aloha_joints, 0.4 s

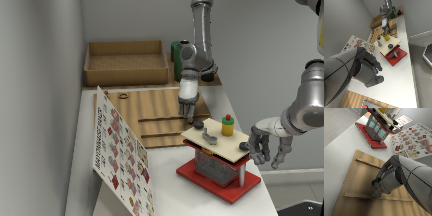R joints 70 67 -113 110 18 -10 60, 566 -220 30, 1 2 -100, 59 81 2, 4, tips 17 35 122, 19 64 123, 7 47 73, -11 43 65. L joints 49 64 -28 90 104 -83 -47, 654 358 248, 0 0 -100, -22 98 0, 14, tips 16 -35 134, 25 -66 135, 6 -66 135, -11 -66 131. Torso joints 819. Base. Camera 1283 1121 925, -36 -80 -49, -91 41 0
[0.858, 1.114, -0.494, 1.572, 1.817, -1.454, -0.812, 0.14, 0.016, -0.035, 0.134, 0.025, -0.066, 0.135, 0.006, -0.066, 0.135, -0.011, -0.066, 0.131, 1.215, 1.173, -1.970, 1.927, 0.322, -0.176, 1.040, 0.04, 0.017, 0.035, 0.122, 0.019, 0.064, 0.123, 0.007, 0.047, 0.073, -0.011, 0.043, 0.065, 0.819, 0.000, 0.000, 0.000]

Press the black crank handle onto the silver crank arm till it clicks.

[0.857, 1.114, -0.494, 1.571, 1.817, -1.454, -0.813, 0.14, 0.016, -0.036, 0.134, 0.025, -0.066, 0.135, 0.006, -0.066, 0.135, -0.011, -0.066, 0.131, 1.362, 1.202, -2.031, 2.022, 0.400, -0.227, 1.067, 0.00, 0.018, 0.048, 0.118, 0.021, 0.051, 0.117, 0.007, 0.047, 0.069, -0.011, 0.045, 0.061, 0.819, 0.000, 0.000, 0.000]
